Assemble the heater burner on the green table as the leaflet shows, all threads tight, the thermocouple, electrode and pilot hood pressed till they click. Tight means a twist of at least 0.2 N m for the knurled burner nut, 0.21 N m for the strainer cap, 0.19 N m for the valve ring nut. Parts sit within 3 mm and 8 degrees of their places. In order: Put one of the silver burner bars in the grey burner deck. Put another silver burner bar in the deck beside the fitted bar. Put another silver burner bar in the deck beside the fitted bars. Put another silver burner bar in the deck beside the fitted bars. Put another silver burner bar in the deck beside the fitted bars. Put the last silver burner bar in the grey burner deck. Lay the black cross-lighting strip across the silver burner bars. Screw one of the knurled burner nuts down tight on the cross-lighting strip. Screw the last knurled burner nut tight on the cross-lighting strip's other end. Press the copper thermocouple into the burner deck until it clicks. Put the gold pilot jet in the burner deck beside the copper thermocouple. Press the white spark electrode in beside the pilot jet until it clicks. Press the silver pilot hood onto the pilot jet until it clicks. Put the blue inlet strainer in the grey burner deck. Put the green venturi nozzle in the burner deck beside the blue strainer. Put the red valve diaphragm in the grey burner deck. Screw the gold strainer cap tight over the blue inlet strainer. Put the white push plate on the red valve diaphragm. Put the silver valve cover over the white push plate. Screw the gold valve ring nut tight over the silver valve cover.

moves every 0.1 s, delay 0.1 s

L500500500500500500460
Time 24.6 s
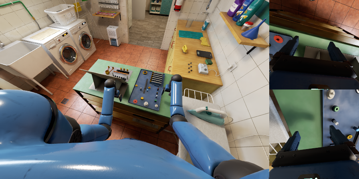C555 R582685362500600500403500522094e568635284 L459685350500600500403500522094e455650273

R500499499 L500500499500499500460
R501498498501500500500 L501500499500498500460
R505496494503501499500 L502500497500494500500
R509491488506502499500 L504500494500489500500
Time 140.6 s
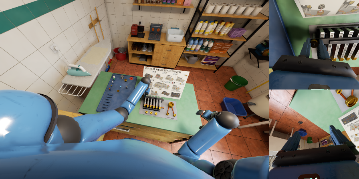C555 R624654297530590531429500571094e563652236 L525692362500600500591500460032e481638296

L500499500500497500500
L500499500500484500500
L500500501500468500500
L500500500500454500500
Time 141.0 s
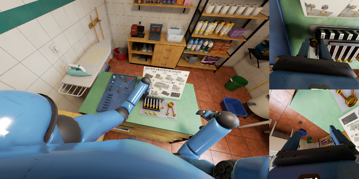C555 R624654297530590531429499571094e563652236 L525692363500600500597500476032e481638296

L500499500500446500500
L500499500500443500500
L500500500500442501500
L500500500500441501500
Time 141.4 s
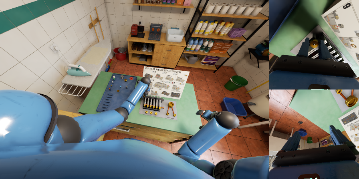C555 R624654297530590531429499571094e563652236 L525692363500600500584500554032e481638296

L500500500500441500500
L500500500500441500500
L500500500500442500500
L500499500500442500500
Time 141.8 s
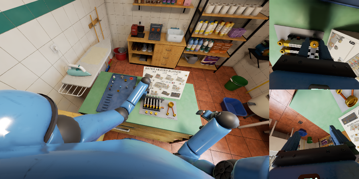C555 R624654297530590531429499571094e563652236 L525692363500600500510500599032e481638296

L500499499500442500500
L500500499500441500500
L500500500500442500500
L500500500500442500500
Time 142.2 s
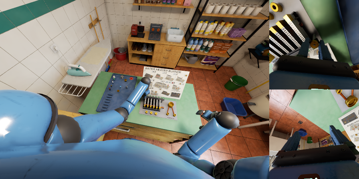C555 R624654297530590531429499571094e563652236 L525692363500600500429500571032e480638296

L500499500500441500500
L500500500500442500500
L500500500500442500500
L500499500500442500500
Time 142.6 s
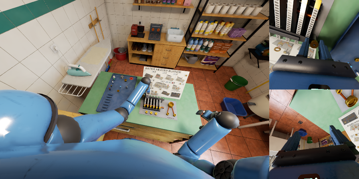C555 R624654297530590531429499571094e563652236 L525692363500600500400500501032e481638296

L500499500500442500500
L500500500500441500500
L499500500500441500500
L499500500500442500500
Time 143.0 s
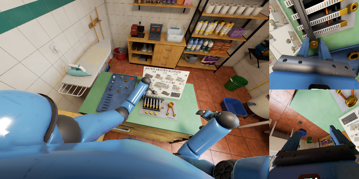C555 R624654297530590531429499571094e563652236 L525692363500600500436500423032e481638296

L500500499500442500500
L500500499500442500500
L500499500500443500500
L500499500500449500500
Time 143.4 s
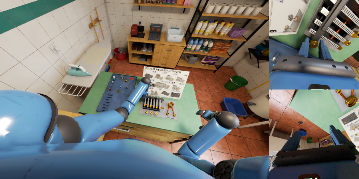C555 R624654297530590531429499571094e563652236 L525692363500600500530500405032e481638296

L500500500500458500500
L500500500500476500500
L500500500500492500500
hold
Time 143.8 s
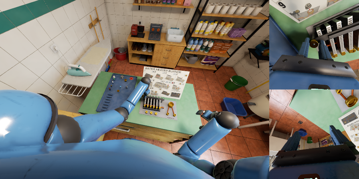C555 R624654297530590531429499571094e563652236 L525692363500600500572500430032e481638296

hold
L500499500500500500468
hold
hold
L500500499
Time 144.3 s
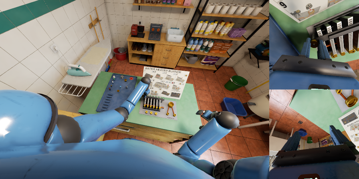C555 R624654297530590531429499571094e563652236 L525692363500600500573500431025e481638296

hold
hold
L500500499500509500500
L500500499500524500500
L500500499500539500500
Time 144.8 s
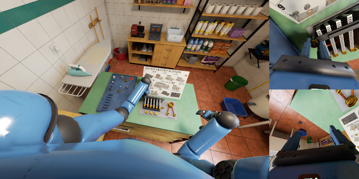C555 R624654297530590531429500571094e563652236 L525692363500600500565500424025e481638296

L500500499500551500500
L500500499500557500500
L500500499500558500500
L500500499500558500500
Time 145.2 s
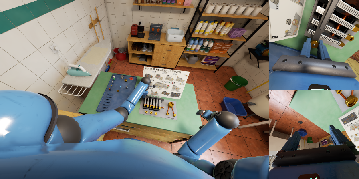C555 R624654297530590531429500571094e563652236 L525692363500600500493500400025e481638296

L500500499500559500500
L500500499500559500500
L500500499500558500500
L500500499500558500500
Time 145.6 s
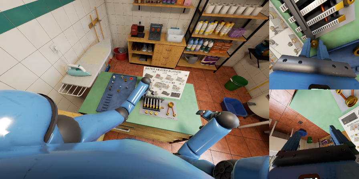C555 R624654297530590531429500571094e563652236 L525692363500600500418500442025e481638296

L500500499500558500500
L500500499500559500500
L500500499500559500500
L500500499500558500500
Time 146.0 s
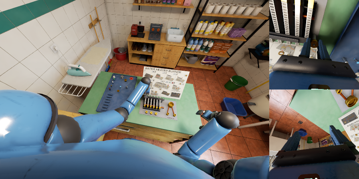C555 R624654297530590531429500571094e563652236 L525692363500600501404500527025e481638296

L500500499499558500500
L500500499499558500500
L500500499500559500500
L500500499500558500500
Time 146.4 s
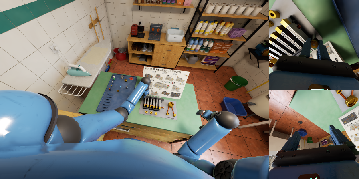C555 R624654297530590531429499571094e563652236 L525692363500600500460500592025e481638296

L500500499500558500500
L500500499500559500500
L500500499500559500500
L500500499500558500500
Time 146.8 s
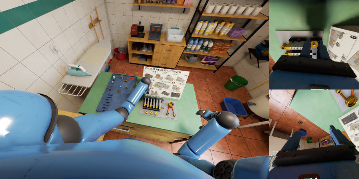C555 R624654297530590531429500571094e563652236 L525692363500600500546500589025e481638296

L500500499500558500500
L500500499500559500500
L500500499500559500500
L500500499500554500500
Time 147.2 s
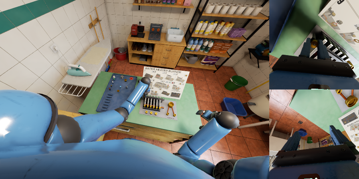C555 R624654297530590531429500571094e563652236 L525692363500600500598500520025e481638296

L500500499500547500500
L500500499500534500500
L500500499500515500500
hold
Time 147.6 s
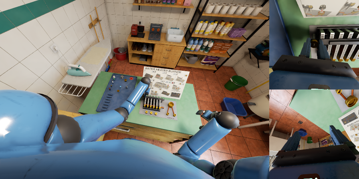C555 R624654297530590531429500571094e563652236 L525692363500600500592500461025e481638296

hold
L500500499500500500510
L500500499500500500507
hold
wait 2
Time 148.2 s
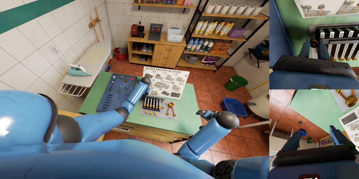C555 R624654297530590531429500571094e563652236 L525692363500600500591500459034e481638296

hold
L500499500500497500500
L500500500500485500500
L500500500500470500500
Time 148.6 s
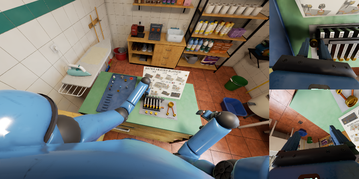C555 R624654297530590531429499571094e563652236 L525692363500600500593500464032e480638296

L500500500500457500500
L500499500500449500500
L500499500500446500500
L500500500500445500500
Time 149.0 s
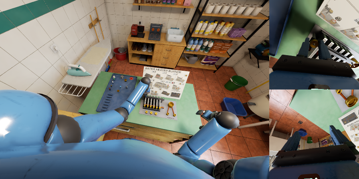C555 R624654297530590531429499571094e563652236 L525692363500600500595500530032e480638296

L500500500500445500500
L500500500500445500500
L500499500500445500500
L500500500500445500500
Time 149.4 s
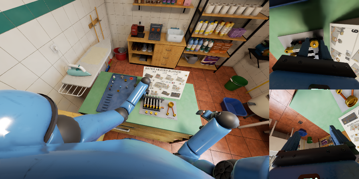C555 R624654297530590531429499571094e563652236 L525692363500600500541500591032e480638296

L500500500500445500500
L500500500500445500500
L500499500500445500500
L500499500500445500500
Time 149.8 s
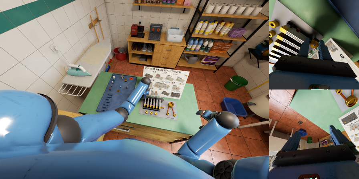C555 R624654297530590531429499571094e563652236 L525693363500600501460500592032e481638296

L500500500500446500500
L500500499500446500500
L500500499500445500500
L499500500500445500500
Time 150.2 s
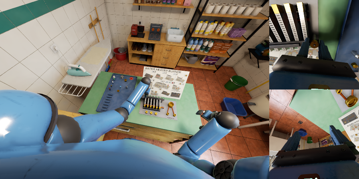C555 R624654297530590531429499571094e563652236 L525692363500600500405500532032e481638296

L499499500500445500500
L500499500500445500500
L500500500500445499500
L500500500500445500500
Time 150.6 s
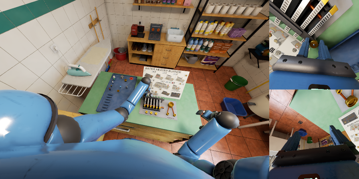C555 R624654297530590531429499571094e563652236 L525692363500600500413500451032e481638296

L500500500500445500500
L500499500500447500500
L500500499500452500500
L500500500501461500500
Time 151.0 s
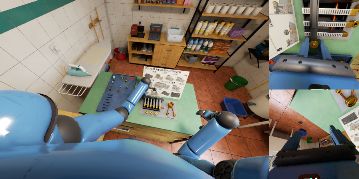C555 R624654297530590531429499571094e563652236 L525692363500600500476500403032e481638296

L500500500500477500500
hold
hold
hold
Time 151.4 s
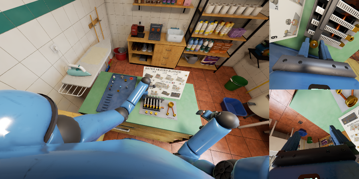C555 R624654297530590531429499571094e563652236 L525693363500600500504500400032e481638296

L500499500501500500494
hold
L500500499
hold
L500500500500500500494
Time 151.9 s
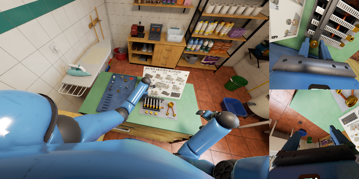C555 R624654297530590531429499571094e563652236 L525692363500600500504500400027e481638296

hold
hold
L500500499499500500494
L500500499499509500500
